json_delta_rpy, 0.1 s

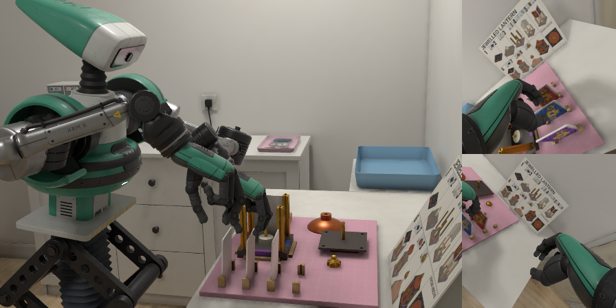R 441 -345 264, 0 0 -100, 97 26 0, 24, tips 15 27 124, 23 66 125, 6 66 125, -10 40 66, -22 39 60. L 436 -85 139, -1 1 -100, -100 0 1, 24, tips 15 -27 125, 24 -66 125, 7 -67 125, -10 -41 66, -22 -39 60. Base. Camera 700 -1192 585, -25 94 -24, 97 25 -4

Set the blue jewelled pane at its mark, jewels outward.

{"left": {"position": {"x": 1.9, "y": 1.7, "z": -0.5}}}
